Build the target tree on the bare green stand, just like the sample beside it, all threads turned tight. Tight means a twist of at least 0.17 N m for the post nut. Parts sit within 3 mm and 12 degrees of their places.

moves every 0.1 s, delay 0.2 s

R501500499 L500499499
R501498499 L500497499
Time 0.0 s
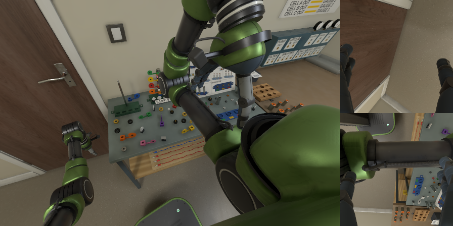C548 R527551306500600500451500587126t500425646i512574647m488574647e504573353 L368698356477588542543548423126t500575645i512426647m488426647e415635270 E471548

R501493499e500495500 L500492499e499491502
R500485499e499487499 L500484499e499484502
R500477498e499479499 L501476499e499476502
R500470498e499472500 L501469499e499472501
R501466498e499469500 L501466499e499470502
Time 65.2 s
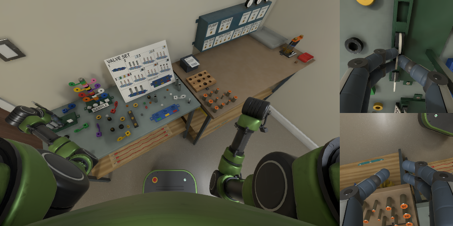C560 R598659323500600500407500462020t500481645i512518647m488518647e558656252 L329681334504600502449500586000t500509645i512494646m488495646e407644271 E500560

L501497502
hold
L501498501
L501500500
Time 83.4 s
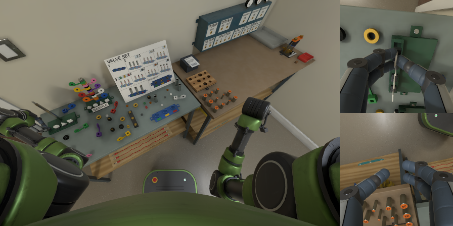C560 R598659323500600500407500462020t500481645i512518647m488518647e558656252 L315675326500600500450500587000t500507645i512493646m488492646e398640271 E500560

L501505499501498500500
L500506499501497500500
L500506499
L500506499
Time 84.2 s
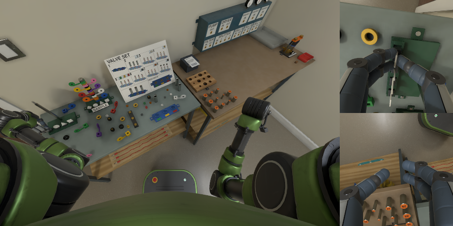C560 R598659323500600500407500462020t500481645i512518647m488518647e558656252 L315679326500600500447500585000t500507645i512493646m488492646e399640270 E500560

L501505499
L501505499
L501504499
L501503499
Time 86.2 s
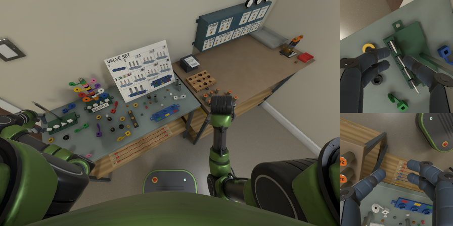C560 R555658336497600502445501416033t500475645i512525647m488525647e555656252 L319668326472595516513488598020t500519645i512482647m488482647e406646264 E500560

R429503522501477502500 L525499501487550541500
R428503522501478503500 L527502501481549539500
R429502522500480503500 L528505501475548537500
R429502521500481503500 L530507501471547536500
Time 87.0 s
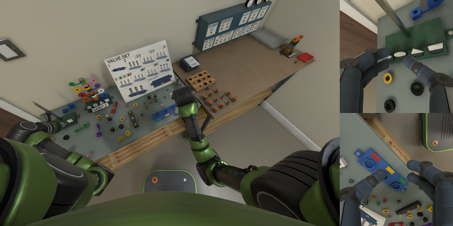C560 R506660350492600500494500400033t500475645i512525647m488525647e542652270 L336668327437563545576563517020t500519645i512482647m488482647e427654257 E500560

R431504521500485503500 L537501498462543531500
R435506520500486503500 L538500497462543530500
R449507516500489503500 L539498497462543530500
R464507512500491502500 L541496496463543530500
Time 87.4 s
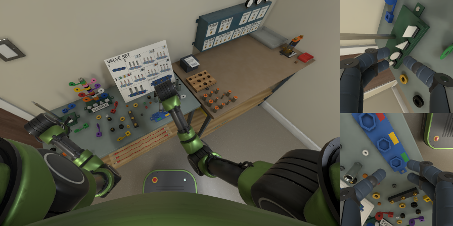C560 R483662357490600498513500401033t500475645i512525647m488525647e532647279 L347669327439561550543579456020t500519645i512482647m488482647e435655255 E500560

R480505506 L543494495463544529500
L544493494463545528500
L545491494463546526500
R500500500501500501500 L547490493463547523500
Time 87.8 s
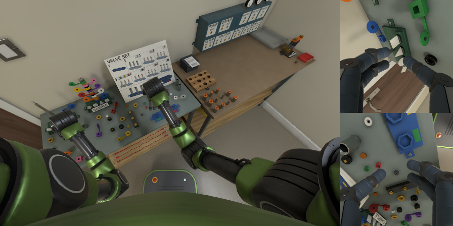C560 R471664360489599497522499402033t500475645i512525647m488525647e529645282 L359668327443563553495561421020t500519645i512482647m488482647e442656250 E500560

L548488493462548520500
L547487493462549517500
L545487494462550513500
L543488494462551509500
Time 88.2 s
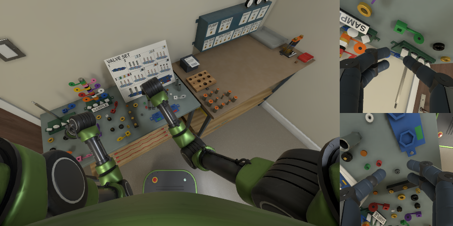C560 R470664361488599497522500403033t500475645i512525647m488525647e528645282 L373665325453571552440518422020t500519645i512482647m488482647e448656240 E500560

R501499499 L541489495462552504500
L538490495462553500500
L534491496463552495500
L529492497465549492500
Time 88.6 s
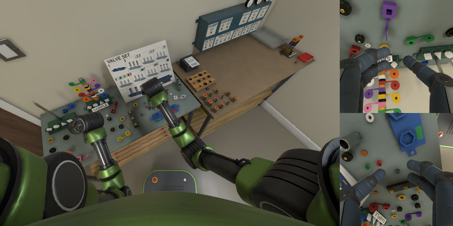C560 R470664361488599498522500402033t500475645i512525647m488525647e528645282 L388662324471587540407484467020t500519645i512482647m488482647e449656236 E500560

L525494498471537490500
L520496498478524490500
L514497498486512493500
L508498498
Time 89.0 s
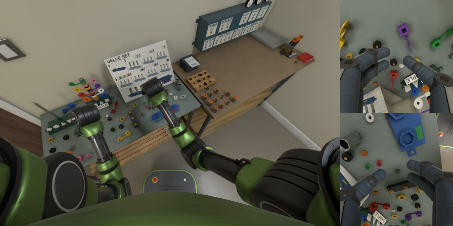C560 R470664361488599498522500402033t500475645i512525647m488525647e528645282 L400660322494599509405492529020t500519645i512482647m488482647e444656248 E500560

hold
hold
hold
hold
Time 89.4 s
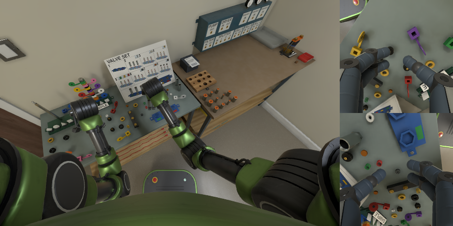C560 R470664361488599498522500402033t500475645i512525647m488525647e528645282 L402660322499600500407499536020t500519645i512482647m488482647e443656250 E500560

hold
B500501501
B502506507
B504516518
B506528531
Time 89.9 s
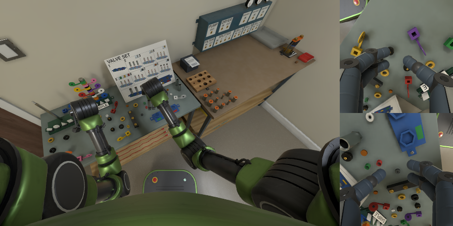C560 R470664361488599498522500402033t500475645i512525647m488525647e528645282 L402660322499600500407499536020t500519645i512482647m488482647e443656251 E500560

L496502500500500499500 B508539544
B511548554
B512555561
B512560566
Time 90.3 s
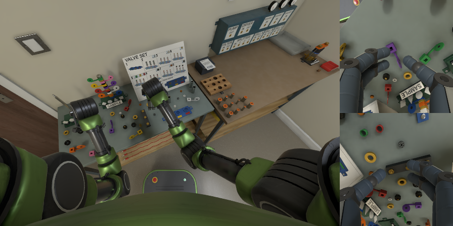C560 R469664361488599498522500403033t500475645i512525647m488525647e531645281 L401660322499600500407499536020t500519645i512482647m488482647e445656251 E500560

B511561569
B511561569
B511558566
B511553560
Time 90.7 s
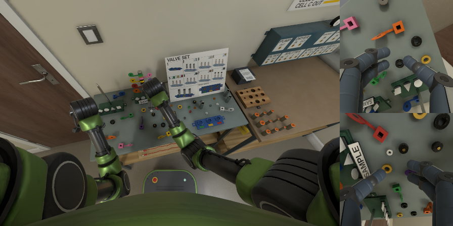C560 R470664360488599498522500402033t500475645i512525647m488525647e533645280 L402660321500600500407500536020t500519645i512482647m488482647e447656250 E500560

B509545552
B508536541
B506526529
B503515517
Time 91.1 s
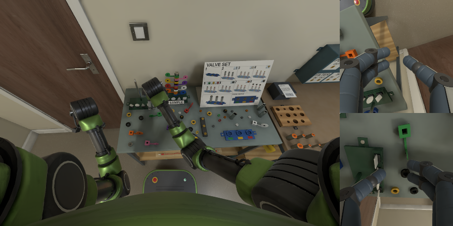C560 R471664360489599498522500402033t500475645i512525647m488525647e533645281 L403660321500600500407500536020t500519645i512482647m488482647e447656250 E500560

hold
hold
hold
hold
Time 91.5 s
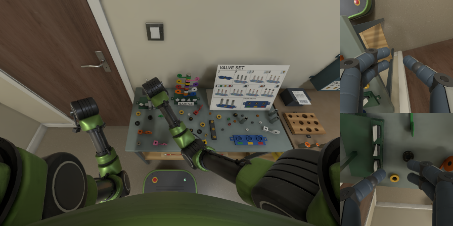C560 R471664361488599498522500402033t500475645i512525647m488525647e529645282 L403660322500600500407500536020t500519645i512482647m488482647e444656251 E500560

hold
hold
hold
hold
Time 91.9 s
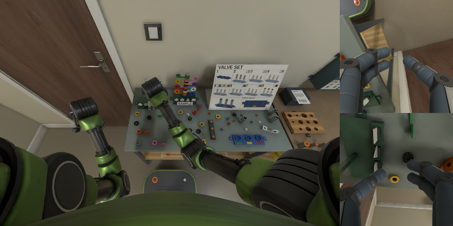C560 R470664361488599498522500402033t500475645i512525647m488525647e528645282 L402660322500600500407500536020t500519645i512482647m488482647e443656251 E500560

hold
R504498504500501500500
R508498511500503500500
R516499525500505500500
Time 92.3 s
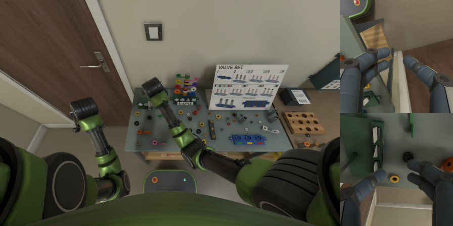C560 R470664361488599498522500402033t500475645i512525647m488525647e528645282 L402660322500600500407500536020t500519645i512482647m488482647e443656251 E500560

R523502537501507500500
R526505549501508500500
R523506556502507501500
R511508560502505501500
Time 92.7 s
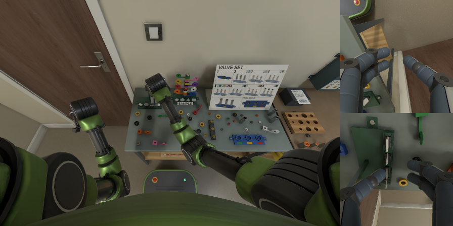C560 R476665372488599499515500401033t500475645i512525647m488525647e529642288 L402660322500600500407500536020t500519645i512482647m488482647e443656251 E500560

R498508561503502501500
R486508559503500500500
R480508553503498500500
R480507541503498500500
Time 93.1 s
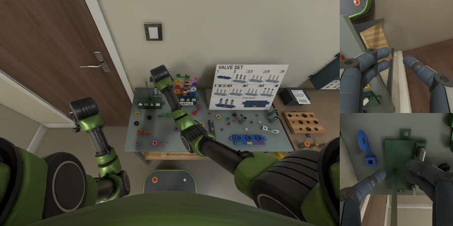C560 R478667389487599500512502401033t500475645i512525647m488525647e528637296 L402660322500600500407500536020t500519645i512482647m488482647e443656251 E500560

R485506527503498501500
R491503514
hold
hold
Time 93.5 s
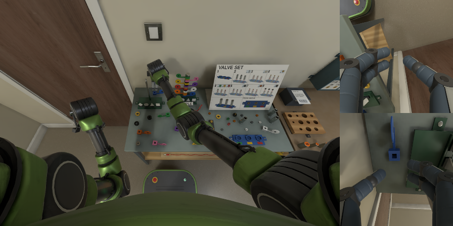C560 R472670402487599502514504401033t500475645i512525647m488525647e523625307 L402660321500600500407500536020t500519645i512482647m488482647e444656250 E500560

R500500500
hold
hold
R501499499
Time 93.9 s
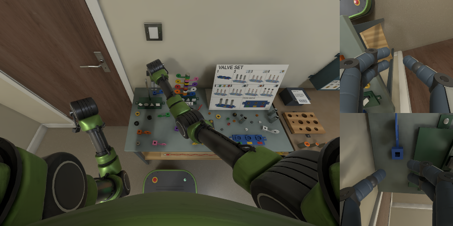C560 R471670403487599503514505401033t500475645i512525647m488525647e522624308 L402660321500600500407500536020t500519645i512482647m488482647e443656250 E500560

hold
hold
R502498498
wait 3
R501503499
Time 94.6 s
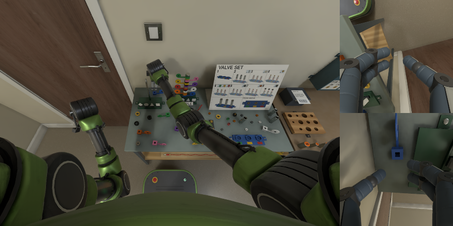C560 R471670403487599503514505401033t500475645i512525647m488525647e522624308 L402660321500600500407500536020t500519645i512482647m488482647e443656250 E500560

R501509499
R501520499
R500529499
R500536498500500499500
R500537498
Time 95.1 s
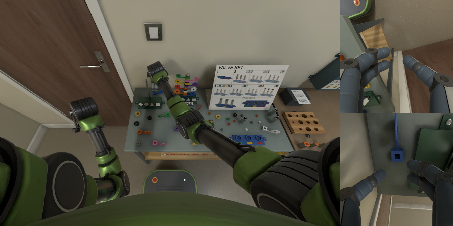C560 R471674403487599503514505401033t500475645i512525647m488525647e522625308 L402660321500600500407500536020t500519645i512482647m488482647e443656250 E500560

R501531498
R501522499
R501512499
hold
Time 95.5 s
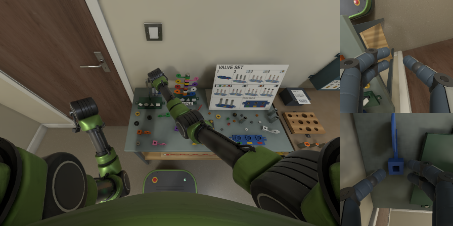C560 R471686403488599503514505401033t500475645i512525647m488525647e522624308 L402660321500600500407500536020t500519645i512482647m488482647e443656250 E500560

hold
hold
hold
Rt500505500i500495500m500495500
hold
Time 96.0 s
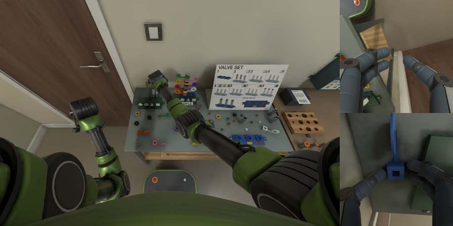C560 R471688403488599503514505401033t500475645i512525647m488525647e522624308 L402660321500600500407500536020t500519645i512482647m488482647e443656250 E500560

Ri500495500m500495500
Rt500505500i500495500m500495500
Rt500499500i500499500m500495500
Rt500501500i500499500m500499500
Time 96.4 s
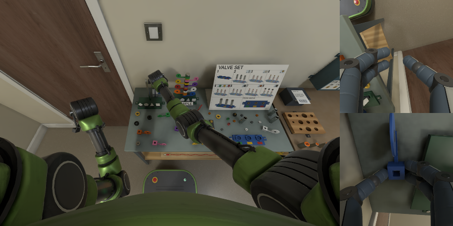C560 R471688403488599503514505401025t500479645i512521647m488520647e522624308 L402660321500600500407500536020t500519645i512482647m488482647e443656250 E500560

Rt500506498i500495498m500496498
Rt500513496i500491497m500493497
Rt500517494i500487496m500489496
Rt500515494i500488496m500489496
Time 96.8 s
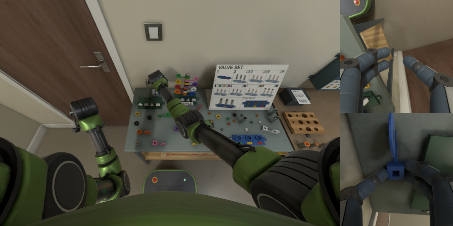C560 R471688403488599503514505401023t500479646i512519647m488518647e522624308 L402660321500600500407500536020t500519645i512482647m488482647e443656250 E500560

R501495499i500487496m500488496
R502490499
R503480498
R506467495
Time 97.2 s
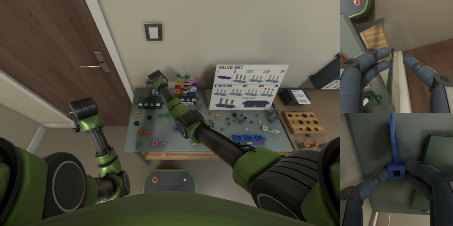C560 R471687403488599503514505401021t500481645i512519647m488518647e522624308 L402660321500600500407500536020t500519645i512482647m488482647e443656250 E500560

R509457490
R512451483
R512449477
R511448474499502500500
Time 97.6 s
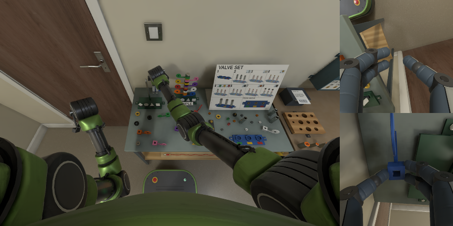C560 R473677401488599504514505401021t500481645i512519647m488518647e523626306 L402660321500600500407500536020t500519645i512482647m488482647e443656250 E500560

R509447474498503500500
R507446476498504500500
R504444480498504500500
R500443484498505500500
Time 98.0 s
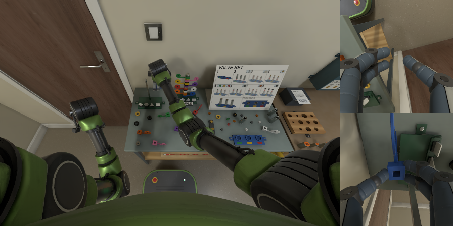C560 R476661394488599503512505401021t500481645i512519647m488518647e525631302 L402660321500600500407500536020t500519645i512482647m488482647e443656250 E500560

R496442488497505500500
R492442491497505500500
R485448493498504499500
R475457494499503499500
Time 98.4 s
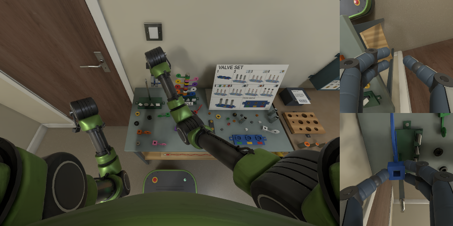C560 R476643389487599502507502400021t500481645i512519647m488518647e523629303 L402660321500600500407500536020t500519645i512482647m488482647e443656250 E500560

R470471495
R473483497499501500500
R481492498
R490496499
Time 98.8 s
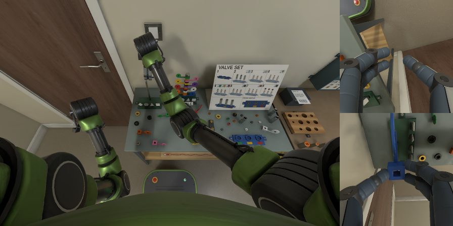C560 R468630387488599501503501400021t500481645i512519647m488518647e516621308 L402660321500600500407500536020t500519645i512482647m488482647e443656250 E500560

hold
hold
hold
R501502499
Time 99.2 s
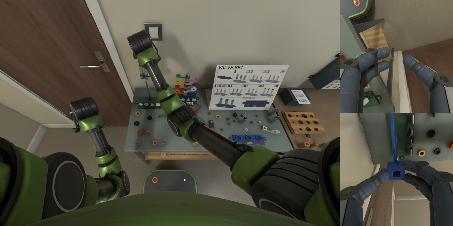C560 R464629387488599500503500400021t500481645i512519647m488518647e513618308 L402660321500600500407500536020t500519645i512482647m488482647e443656250 E500560

R502506499
R502513499
R502519499
R501523499
R501525499500499501500
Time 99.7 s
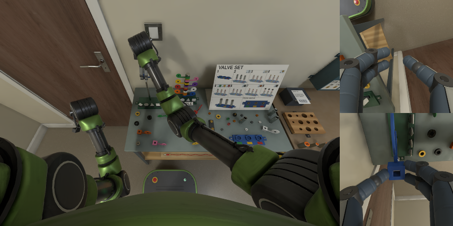C560 R464631387488599500503500400021t500481645i512519647m488518647e514619308 L402660321500600500407500536020t500519645i512482647m488482647e444656250 E500560

R502525499500499505500
R503527499500500510500
R504528499500500514500
R504529500500500517500
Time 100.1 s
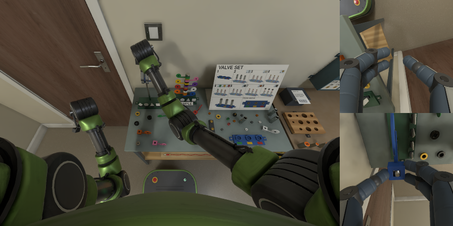C560 R464640387486599499504500400021t500481645i512519647m488518647e517624305 L402660321500600500407500536020t500519645i512482647m488482647e444656250 E500560

R504529500500500519500
R504529499500500519500
R503531499500500515500
R503534500500500511500
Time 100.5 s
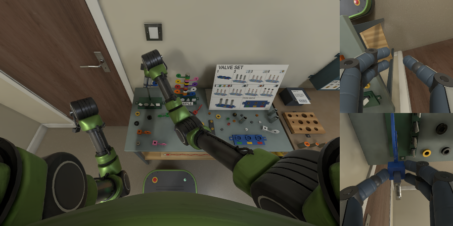C560 R464648388470595499504500400021t500482644i512519647m488519647e522630302 L402660322500600500407500536020t500519645i512482647m488482647e443656251 E500560

R502536499t500512496i500486495m500486495
R502538499
R501539500
R501539500
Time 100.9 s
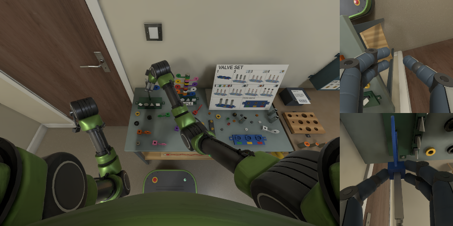C560 R464658388457590499504501400021t500482644i512519647m488519647e528636298 L402660322500600500407500536020t500519645i512482647m488482647e443656251 E500560

R501539500
R501538500
R501536500
R501534500
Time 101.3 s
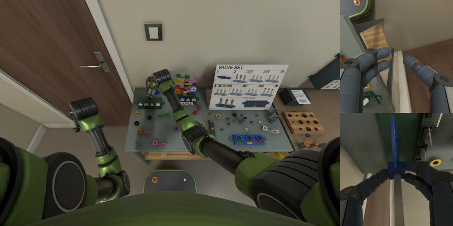C560 R464671388457590499504501400021t500481645i512519647m488519647e529638296 L402660322500600500407500536020t500519645i512482647m488482647e443656251 E500560

R501527500
R501521500
R501512500
hold
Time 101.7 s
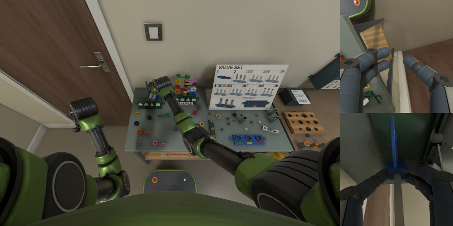C560 R464682388456590499504500400021t500481645i512519646m488519647e530639295 L402660322500600500407500536020t500519645i512482647m488482647e443656251 E500560

R501502500
hold
hold
Lt500503501i500497501m500497501
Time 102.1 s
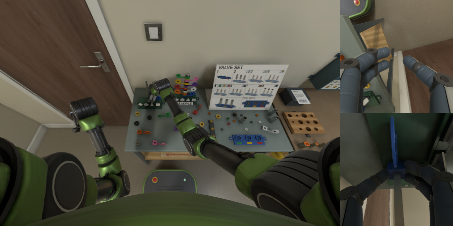C560 R464685388456590499504501400021t500481645i512519646m488519647e530639294 L402660322500600500407500536020t500519645i512482647m488482647e443656251 E500560

Lt500516505i500484504m500484504
Lt500532505i500469504m500467504
Lt500548500i500453500m500452500
Lt500539496i500462497m500462496
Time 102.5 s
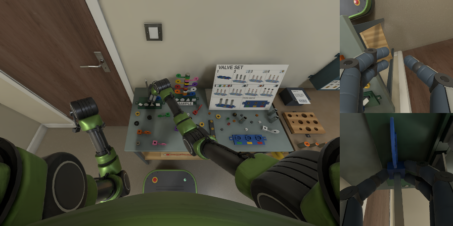C560 R465685388457590499504501400021t500481645i512519646m488519647e530639294 L402660322500600500407500536028t500523647i512478648m488478648e443656251 E500560

Lt500527495i500473496m500473495
Li500486496
Li500493498
hold
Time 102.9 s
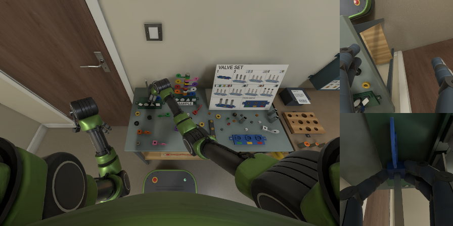C560 R465685388457590499504501400021t500481645i512519646m488519647e530639294 L402660322500600500407500536125t500572647i512431648m488430648e443656251 E500560

Rt500506498i500493498m500493497 Lt500492500i500508500m500508500
R501499500t500499500i500499500m500499500 Lt500488500i500512500m500512500
R502498500t500498500i500501500m500502500 Li500511499
R502497500t500497500i500503500m500503500 Lt500491499i500510499m500510499
